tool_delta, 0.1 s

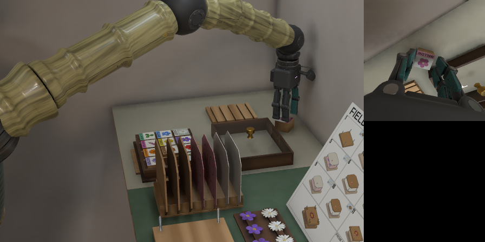R 291 770 1650, -1 100 0, -56 -1 -83, 51. Base. Camera 832, -2 43 90, 100 4 0

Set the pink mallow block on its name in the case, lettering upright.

R500500502501500500500 B500500500
